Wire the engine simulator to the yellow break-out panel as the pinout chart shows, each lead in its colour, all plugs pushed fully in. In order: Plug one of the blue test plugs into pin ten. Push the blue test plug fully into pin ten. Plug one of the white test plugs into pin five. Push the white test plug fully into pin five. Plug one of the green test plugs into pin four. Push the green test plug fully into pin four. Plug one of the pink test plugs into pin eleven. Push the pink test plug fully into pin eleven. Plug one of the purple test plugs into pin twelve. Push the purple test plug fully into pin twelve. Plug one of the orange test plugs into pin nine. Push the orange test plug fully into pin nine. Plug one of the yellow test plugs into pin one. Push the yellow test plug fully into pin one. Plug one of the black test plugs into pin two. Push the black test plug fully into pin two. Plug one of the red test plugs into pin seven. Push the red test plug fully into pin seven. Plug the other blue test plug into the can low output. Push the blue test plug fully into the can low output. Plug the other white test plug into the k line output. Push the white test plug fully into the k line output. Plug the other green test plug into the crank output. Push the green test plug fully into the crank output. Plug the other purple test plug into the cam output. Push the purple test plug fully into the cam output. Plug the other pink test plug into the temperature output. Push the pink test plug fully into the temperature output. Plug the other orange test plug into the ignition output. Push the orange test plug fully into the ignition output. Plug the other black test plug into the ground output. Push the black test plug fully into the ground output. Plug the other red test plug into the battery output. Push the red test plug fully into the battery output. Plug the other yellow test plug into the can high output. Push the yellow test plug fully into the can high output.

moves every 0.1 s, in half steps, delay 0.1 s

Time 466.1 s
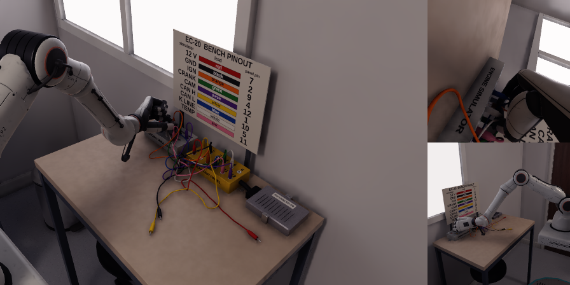C534 R474674536586531541456500590000t522554654i526580656m509561596r486559585l469557576e416569417

R506480499492500520500t503494502m500500503r500500503
R508474498489500527500t502496501m500500503r500500503l500500503
R506476499490500524500m500500503l500500503
R504484499495500515500t499500500i499499500m500500503r500500503
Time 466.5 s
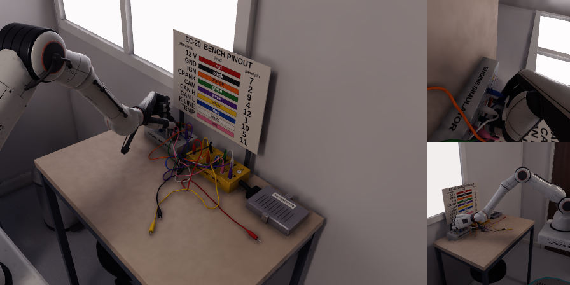C534 R475671536580546539456500590004t525548655i526585657m509561602r486559591l469556583e417563413

Rt499501500m499500503r500499502l501500501
hold
R501498496500500500500t500503500i501496500r500499501
Rt500505500i501494500m500501501
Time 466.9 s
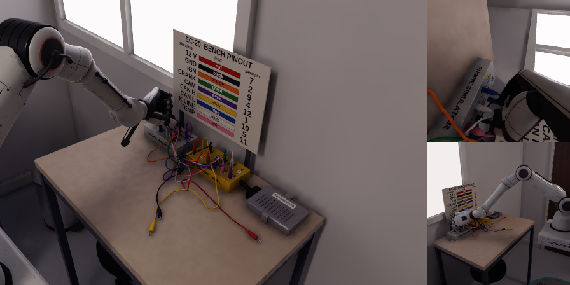C534 R475670536578550538456500590002t524549655i525584657m509561605r486558593l470556584e417562412

Ri501494499
R500496498t500504500i501494499
Rt500503500i501494500
Rt500504500i500496500
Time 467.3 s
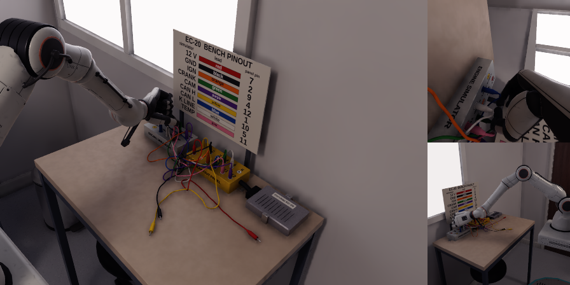C534 R475670536578550538456500590000t525554655i527577657m509562605r486557594l470556584e417562412

Rt500504500
Rt500500499i500498499
Rt500502498i500496498m500500497r500500498l500500498
Rm500500495r500500496l500500496
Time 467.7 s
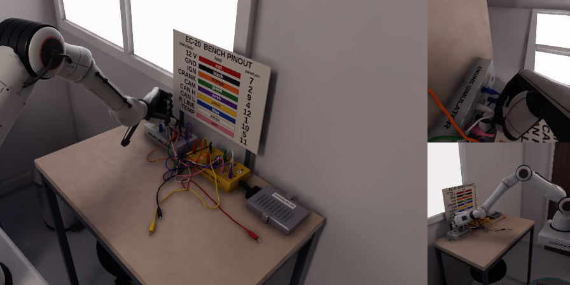C534 R475670536578550538456500590000t524556655i527574657m509562605r486557593l470556584e417562412

Rm500500495r500500496
Ri500498499r500500497
Rt500500499i500501499m500499500r500500499
R497498496t500496500i499507500m500500503r500500503l501500502
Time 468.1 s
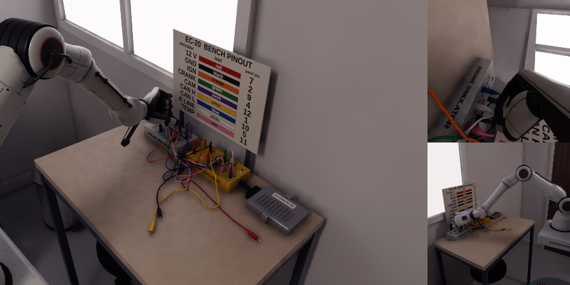C534 R475670536578550538456500590000t524556654i527574657m509562600r486557589l470556580e417562412

R493498493t500494500i499510500
R488498492m500500503r500500503l500500503
Rt500497500m500500503r500500502l500500503
R497498496l500500502
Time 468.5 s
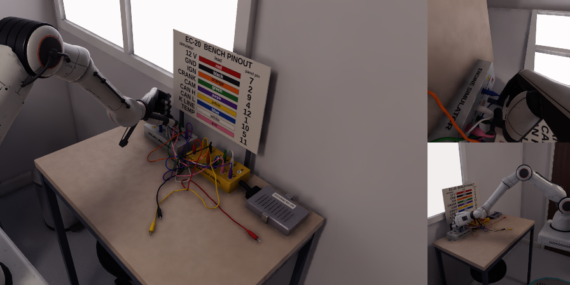C534 R474670535578550538456500590001t524550654i526584657m509562604r486557593l470556584e416562412

hold
Rt500504500i500497500
Rt500505500i500495500
Rt500505500i500495500
Rt500503500i501495500
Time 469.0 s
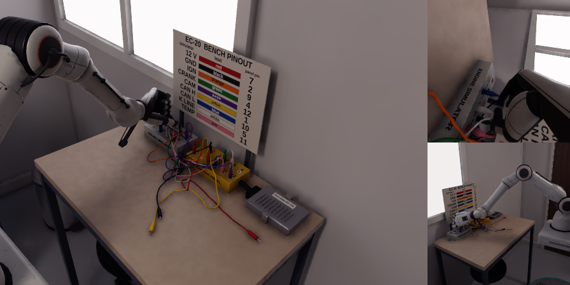C534 R474670535578550538456500590000t524553654i526581657m509562605r486557593l470556585e416562412

Rt500503500i501495500
Rt500503500i501495500
Rt500503500
Rt500502499i500497498
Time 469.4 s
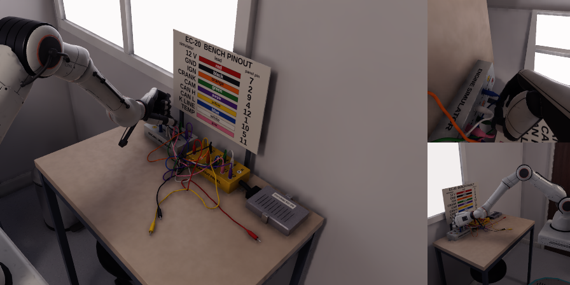C534 R474670535578550538456500590000t524557655i527575658m509562605r486557593l470556585e416562412

Rt501505498i501494497m500499495r500500496l501500496
Rt500502499i500497498
Rm500500495r500500496l501501496
Rt500501499m500500497r500500497
R499496496t500499499i500501499m500500499r500500499
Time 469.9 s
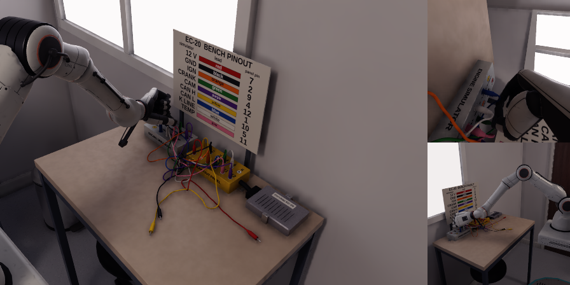C534 R473670535578550538456500590000t524557654i526574657m509561600r486557589l470556580e416562412

R502496498t500495500i499507500m500500503r500500503l500500502
R513496502t500493500i499510500m499502505l500498504
R522498506t500494501m499500503r500500503
R517498505m500500503r499500503l500500503
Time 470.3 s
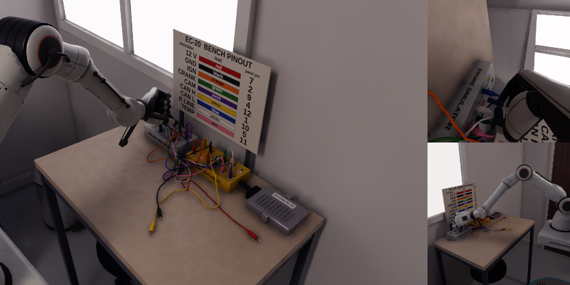C534 R475670536578550538456500590000t524551654i526583656m509562603r486557591l470555583e417562412

R506496501
hold
Rt500504500i500498500
Rt500507500i500495500
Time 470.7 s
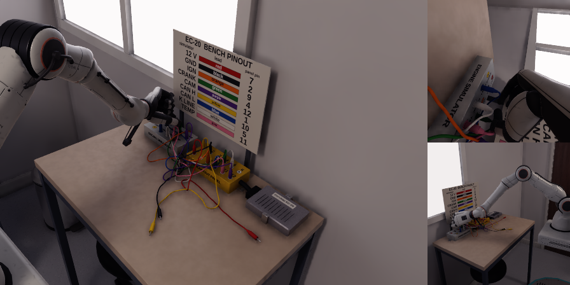C534 R476670536578550538456500590001t524550655i526584657m509562605r486557594l470556585e418563412

hold
Rt500504500i500495500
Rt500503500i500495500
Rt500503500i500495500
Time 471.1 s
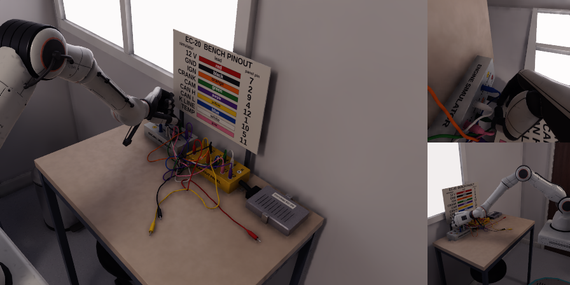C534 R477670536578550538456500590000t524557655i526578657m509562605r486557594l470556585e418563412

Rt500500499i500499499
Rt501506496i501493496m500500499r500500498l500500498
Rt502515491i503485491m500500496r500500496l501500496
Rt503518490i504483490m500500495r500500496l501501496
Rt502513494i502488494m500500495r500500496l502501496
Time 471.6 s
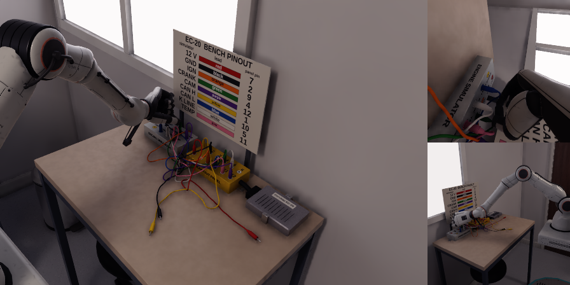C534 R477670536578550538456500590000t524559653i527575656m509562603r486557592l470556583e418563412

Rt502510495i502491495l501500498
Rt501504496i501496496m499500500r500500499
Rt501495499i500505499m499500503r500500503l501500502
Rt500488501i499511501m499500507r500501505l500500504
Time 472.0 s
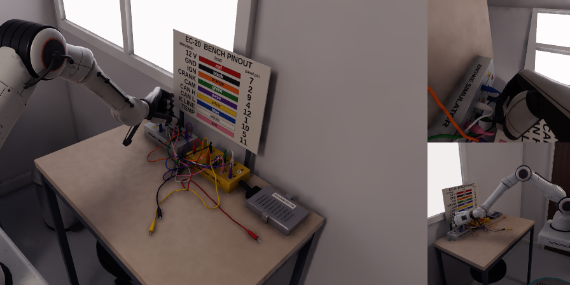C534 R477670536578550538456500590000t524559653i527575656m509562599r486557588l470556579e418563412

Ri499511502m500499505l500500502
Rm500500503r500500503l500500503
Rl500499502
Rt500505500i500498500
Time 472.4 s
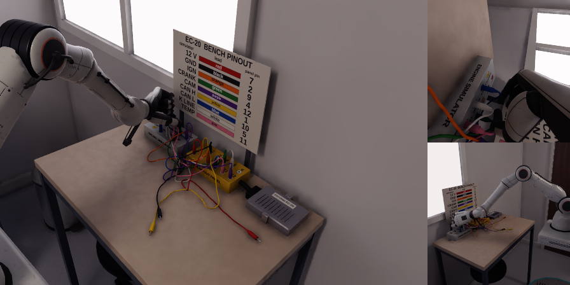C534 R477670536578550538456500590005t524548654i526587657m509561605r486557593l470556584e418563412

R495494495t500506500i500496500
R486488490i500496500
R475478486503504504500i500496500
R466472482507510507500t500502500i500495500
